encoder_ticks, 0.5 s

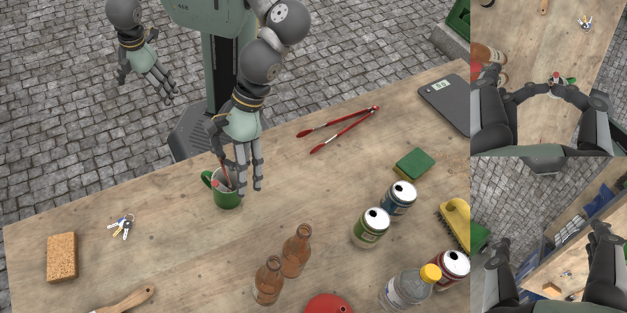R joints 138 8 -113 95 -71 46 85, 485 -3 155, 0 0 -100, 0 100 0, 126, tips 0 -75 145, 23 74 147, 0 74 147, -23 74 147. L joints 139 -14 126 77 75 25 -86, 674 297 222, 40 -16 -90, -49 -87 -7, 0, tips 0 13 129, 23 -80 144, 0 -5 131, -23 -82 144. Torso joints 583. Camera 1059 465 880, -52 -19 -83, -35 94 0
3614,2137,761,3124,1243,2567,3013,126,0,-75,145,23,74,147,0,74,147,-23,74,147,3625,1890,3486,2926,2897,2334,1064,0,0,13,129,23,-80,144,0,-5,131,-23,-82,144,583

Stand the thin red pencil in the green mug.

3614,2137,761,3125,1243,2567,3013,126,0,-75,145,23,74,147,0,74,147,-23,74,147,3583,1856,3480,3036,2850,2253,971,0,0,9,127,23,-80,144,0,0,128,-23,-81,144,583
